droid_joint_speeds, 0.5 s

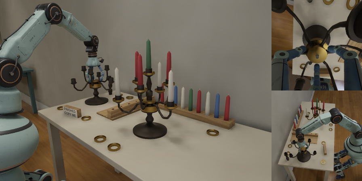R joints -4 33 78 -2 60 127, 555 37 882, -1 -2 -100, -53 -85 2, 68, tips 0 -41 146, 37 21 146, -37 21 147. Torso joints 189. Base. Camera -479 -931 1172, 82 51 -26, 52 -85 -3

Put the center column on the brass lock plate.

[-0.01, -0.08, -0.02, 0.00, 0.09, 0.01, 0.51, 0.000, 0.000, 0.000, 0.000, 0.000, 0.000, 0.000, 0.000, 0.000, 0.000, 0.000, 0.000, 0.000]
